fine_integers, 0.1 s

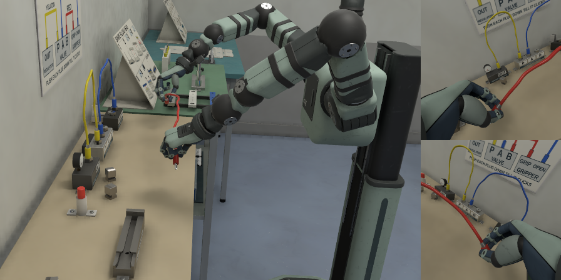R 551 -193 118, 1 44 -90, 99 10 6, 8, tips 13 29 104, 19 49 105, 5 50 105, -8 36 47. L 497 237 116, 9 -44 -89, -99 -14 -3, 8, tips 13 -27 105, 20 -46 106, 6 -49 106, -8 -36 47. Base. Camera 452 1344 621, -3 -92 -39, -100 1 7
55133,-19283,11753,-18590,-20937,-4936,801,1292,2854,10413,1918,4872,10548,520,4957,10544,-823,3623,4720,49732,23737,11626,21224,-18489,5306,809,1282,-2689,10473,2030,-4610,10614,611,-4907,10561,-845,-3584,4677,0,0,0

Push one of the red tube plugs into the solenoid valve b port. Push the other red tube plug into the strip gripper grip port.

55873,-20293,12580,-18339,-19892,-6929,0,1484,4733,9710,1777,3962,10222,467,4013,10102,-821,3590,4711,50885,21234,12527,20740,-17487,7309,0,1440,-4240,9957,1822,-3749,10299,478,-4068,10176,-841,-3547,4698,2,-13,0
